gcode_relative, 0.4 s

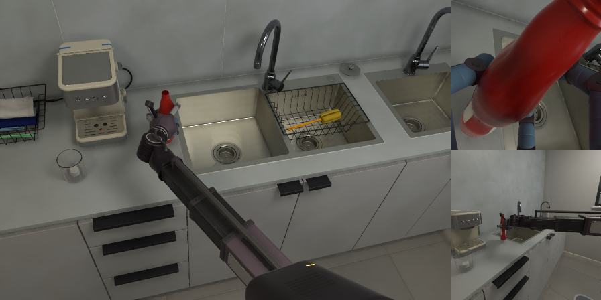R 870 200 150, 86 -38 -34, -40 -92 0, 48, tips 0 -43 146, 24 15 145, -22 14 144. Camera -133 321 1140, 62 -20 -76, -25 -97 5

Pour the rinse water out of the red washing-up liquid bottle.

G91 G1 X0.2 Y0.0 Z0.7 A0.0 B0.0 C0.0 S33.1
M100 (index) 1.0 -1.3 -0.1
M100 (middle) -1.8 0.1 0.2
